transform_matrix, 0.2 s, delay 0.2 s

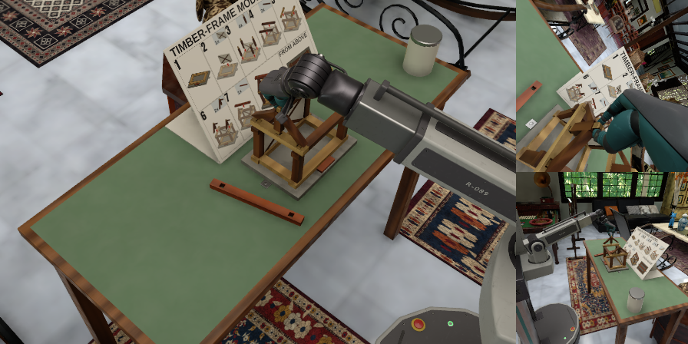R 695 -65 251, -10 -32 -94, 96 -29 -1, 0, tips 15 39 122, 16 61 122, 7 32 70, -8 28 64, -17 31 56. Base. Camera 333 817 1188, 27 -57 -78, -90 -43 0
matrix: 0.267 0.958 -0.102 0.695 0.905 -0.286 -0.316 -0.065 -0.332 -0.008 -0.943 0.251; gripper: 0.000; thumb: 0.015 0.039 0.122; index: 0.016 0.061 0.122; middle: 0.007 0.032 0.070; ring: -0.008 0.028 0.064; little: -0.017 0.031 0.056
base: 0.000 0.000 0.000

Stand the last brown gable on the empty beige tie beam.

matrix: 0.267 0.958 -0.102 0.695 0.905 -0.286 -0.315 -0.065 -0.331 -0.008 -0.944 0.246; thumb: 0.018 0.053 0.116; index: 0.018 0.048 0.118; ring: -0.008 0.028 0.063; little: -0.017 0.031 0.057
